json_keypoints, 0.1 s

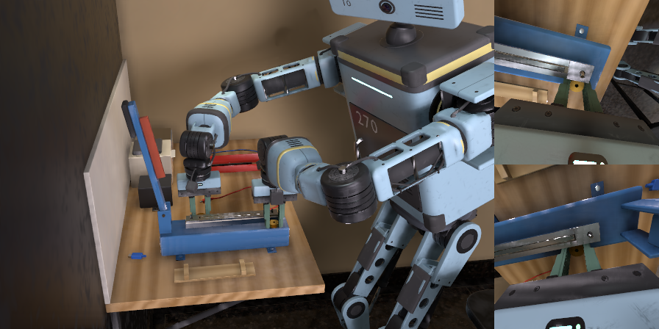R 542 -148 75, -1 0 -100, 97 -26 0, 26. L 375 -42 74, 0 0 -100, -97 26 0, 24. Base. Camera 875 1023 811, -33 -84 -44, -93 38 -1
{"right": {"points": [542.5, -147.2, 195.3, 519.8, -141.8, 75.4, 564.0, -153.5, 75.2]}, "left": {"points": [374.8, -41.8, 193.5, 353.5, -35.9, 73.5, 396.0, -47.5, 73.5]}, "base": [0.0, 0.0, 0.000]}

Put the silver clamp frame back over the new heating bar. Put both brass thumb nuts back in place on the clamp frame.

{"right": {"points": [542.6, -147.3, 215.9, 532.4, -145.1, 95.9, 551.8, -150.2, 95.9]}, "left": {"points": [374.6, -41.5, 201.8, 365.1, -39.1, 81.8, 384.4, -44.3, 81.8]}, "base": [-0.2, -0.2, 0.000]}
